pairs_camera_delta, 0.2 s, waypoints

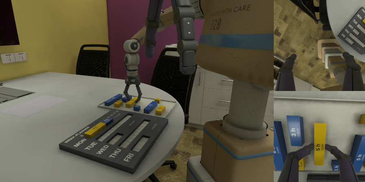R -23 53 1078, 2 96 29, 90 12 -43, 26, tips 0 -21 146, 0 21 147. L 39 -53 269, 2 95 30, -21 -29 93, 126, tips 0 75 146, 0 -74 147. Base. Camera 399, -1 -96 -30

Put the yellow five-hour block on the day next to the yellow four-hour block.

R: position x=+0 y=+1 z=+0 grip=-16 thumb thumb_x=+0 thumb_y=+17 thumb_z=-7 index index_x=+0 index_y=-26 index_z=-11 | L: position x=+0 y=+0 z=+0 rotation rx=+0.0 ry=+0.0 rz=+0.1 | base forward=+0 left=+0 turn_left=+0.0
